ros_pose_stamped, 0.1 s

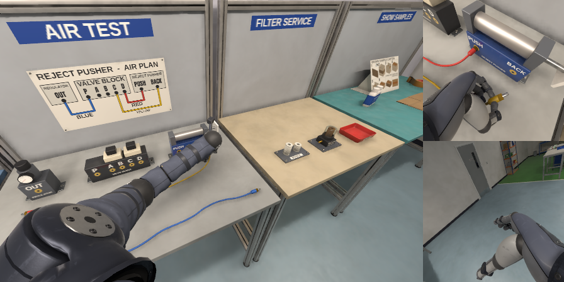R 383 -401 523, 80 -16 -57, -19 -98 0, 96, tips 15 -12 123, 21 106 124, 4 106 125, -13 107 122, -28 104 102. L 629 442 59, 64 -8 -77, 37 -84 39, 2, tips 18 -34 106, 18 -58 108, 7 -45 63, -10 -43 56, -22 -42 51. Base. Head 37 38. Camera 119 52 646, 63 47 -62, 60 -80 0
right_pose: {position: {x: 0.3831, y: -0.4014, z: 0.5233}, orientation: {x: 0.883, y: -0.086, z: 0.460, w: 0.044}}
right_gripper: {position: 0.0960}
right_thumb: {thumb_x: 0.0149, thumb_y: -0.0119, thumb_z: 0.1231}
right_index: {index_x: 0.0211, index_y: 0.1056, index_z: 0.1242}
right_middle: {middle_x: 0.0039, middle_y: 0.1062, middle_z: 0.1253}
right_ring: {ring_x: -0.0126, ring_y: 0.1067, ring_z: 0.1216}
right_little: {little_x: -0.0282, little_y: 0.1043, little_z: 0.1022}
left_pose: {position: {x: 0.6293, y: 0.4419, z: 0.0585}, orientation: {x: 0.906, y: 0.250, z: 0.315, w: 0.130}}
left_gripper: {position: 0.0022}
left_thumb: {thumb_x: 0.0182, thumb_y: -0.0340, thumb_z: 0.1059}
left_index: {index_x: 0.0183, index_y: -0.0577, index_z: 0.1079}
left_middle: {middle_x: 0.0066, middle_y: -0.0446, middle_z: 0.0630}
left_ring: {ring_x: -0.0103, ring_y: -0.0434, ring_z: 0.0556}
left_little: {little_x: -0.0220, little_y: -0.0417, little_z: 0.0510}
base: {forward: 0.0000, left: 0.0000, turn_left: 0.000}
head: {pan: 0.647, tilt: 0.668}

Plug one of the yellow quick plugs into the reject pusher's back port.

right_pose: {position: {x: 0.3830, y: -0.4015, z: 0.5233}, orientation: {x: 0.883, y: -0.086, z: 0.460, w: 0.044}}
left_pose: {position: {x: 0.6326, y: 0.4475, z: 0.0509}, orientation: {x: 0.874, y: 0.340, z: 0.319, w: 0.140}}
left_gripper: {position: 0.0000}
left_thumb: {thumb_x: 0.0190, thumb_y: -0.0415, thumb_z: 0.1023}
left_index: {index_x: 0.0195, index_y: -0.0496, index_z: 0.1036}
left_ring: {ring_x: -0.0105, ring_y: -0.0428, ring_z: 0.0557}
left_little: {little_x: -0.0212, little_y: -0.0409, little_z: 0.0509}
